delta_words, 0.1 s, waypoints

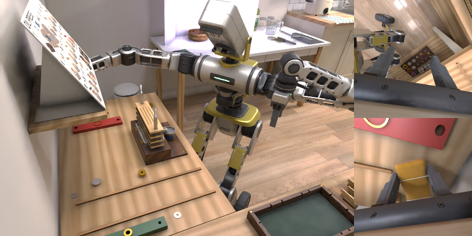R -472 692 1056, -1 100 0, -66 0 -75, 52. L 370 517 770, 0 100 0, -54 0 -84, 67. Base. Camera 1539, 1 56 83, 100 -2 0

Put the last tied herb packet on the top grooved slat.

R right 37 up 4 away 12 ccw 31 close 3 L right 1 tipaway 0 B500500500
